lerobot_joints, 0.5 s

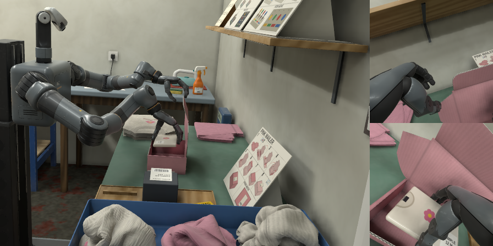R joints 57 35 -59 109 32 -91 74, 587 0 113, 0 -1 -100, 100 0 0, 96, tips 17 -13 122, 29 103 124, 6 99 125, -17 99 121. L joints 35 68 -30 127 28 -57 81, 628 167 272, 47 -35 -81, -88 -15 -45, 40, tips 17 -19 124, 26 -75 125, 6 -75 124, -15 -75 121. Torso joints 587. Base. Camera 636 -1641 626, 1 97 -26, 100 1 8
{"right_j1.pos": 57.4, "right_j2.pos": 34.8, "right_j3.pos": -58.9, "right_j4.pos": 108.8, "right_j5.pos": 31.8, "right_j6.pos": -90.7, "right_j7.pos": 74.3, "right_grip.pos": 100, "right_thumb_x.pos": 16.9, "right_thumb_y.pos": -12.8, "right_thumb_z.pos": 121.9, "right_index_x.pos": 28.7, "right_index_y.pos": 102.5, "right_index_z.pos": 124.5, "right_middle_x.pos": 5.6, "right_middle_y.pos": 99.1, "right_middle_z.pos": 125.1, "right_ring_x.pos": -17.3, "right_ring_y.pos": 99.4, "right_ring_z.pos": 121.4, "left_j1.pos": 35.3, "left_j2.pos": 68.0, "left_j3.pos": -30.3, "left_j4.pos": 126.8, "left_j5.pos": 28.2, "left_j6.pos": -56.8, "left_j7.pos": 80.6, "left_grip.pos": 41, "left_thumb_x.pos": 17.1, "left_thumb_y.pos": -18.6, "left_thumb_z.pos": 123.5, "left_index_x.pos": 26.1, "left_index_y.pos": -74.9, "left_index_z.pos": 124.6, "left_middle_x.pos": 5.6, "left_middle_y.pos": -74.7, "left_middle_z.pos": 124.2, "left_ring_x.pos": -15.1, "left_ring_y.pos": -75.4, "left_ring_z.pos": 121.2, "t1.pos": 586.9, "forward.pos": 0.0, "left.pos": 0.0, "turn_left.pos": 0.0}

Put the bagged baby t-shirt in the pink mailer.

{"right_j1.pos": 55.0, "right_j2.pos": 34.2, "right_j3.pos": -61.4, "right_j4.pos": 106.4, "right_j5.pos": 28.8, "right_j6.pos": -86.7, "right_j7.pos": 74.1, "right_grip.pos": 86, "right_thumb_x.pos": 16.4, "right_thumb_y.pos": -4.3, "right_thumb_z.pos": 124.3, "right_index_x.pos": 28.9, "right_index_y.pos": 100.7, "right_index_z.pos": 125.0, "right_middle_x.pos": 5.6, "right_middle_y.pos": 92.3, "right_middle_z.pos": 124.6, "right_ring_x.pos": -17.8, "right_ring_y.pos": 97.3, "right_ring_z.pos": 121.7, "left_j1.pos": 35.3, "left_j2.pos": 68.0, "left_j3.pos": -30.3, "left_j4.pos": 126.7, "left_j5.pos": 28.2, "left_j6.pos": -56.7, "left_j7.pos": 80.4, "left_grip.pos": 42, "left_thumb_x.pos": 17.2, "left_thumb_y.pos": -18.6, "left_thumb_z.pos": 123.5, "left_index_x.pos": 26.0, "left_index_y.pos": -75.4, "left_index_z.pos": 124.6, "left_middle_x.pos": 5.6, "left_middle_y.pos": -74.6, "left_middle_z.pos": 124.2, "left_ring_x.pos": -15.2, "left_ring_y.pos": -75.8, "left_ring_z.pos": 121.2, "t1.pos": 586.9, "forward.pos": 0.0, "left.pos": 0.0, "turn_left.pos": 0.0}
